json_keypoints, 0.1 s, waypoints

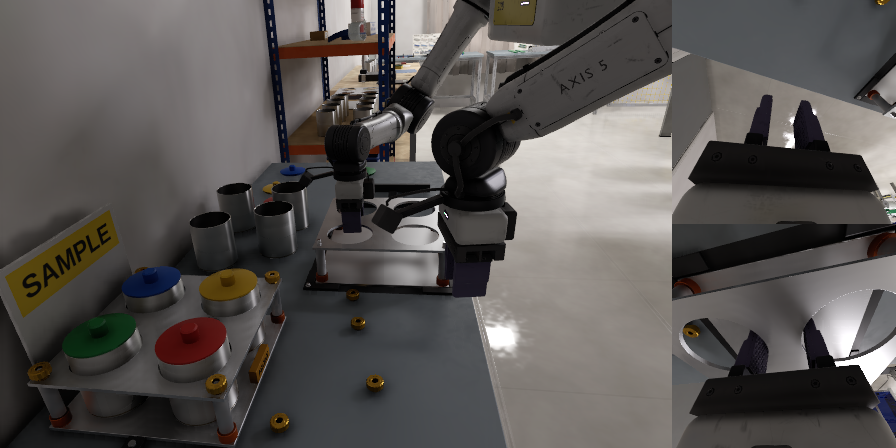R 406 61 80, -3 0 -100, -15 -99 0, 44. L 279 455 178, 0 0 -100, 0 -100 0, 29. Base. Camera 421 908 471, 3 -91 -42, -100 0 -5
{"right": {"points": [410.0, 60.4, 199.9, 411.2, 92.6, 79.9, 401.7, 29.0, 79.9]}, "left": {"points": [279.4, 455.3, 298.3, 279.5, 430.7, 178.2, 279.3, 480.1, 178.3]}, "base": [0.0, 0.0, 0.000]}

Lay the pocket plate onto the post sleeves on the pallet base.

{"right": {"points": [414.5, 65.9, 199.3, 414.1, 93.0, 79.2, 406.4, 39.2, 79.4]}, "left": {"points": [279.3, 454.6, 298.7, 279.8, 430.3, 178.6, 279.5, 479.7, 178.7]}, "base": [-0.1, -0.4, 0.000]}
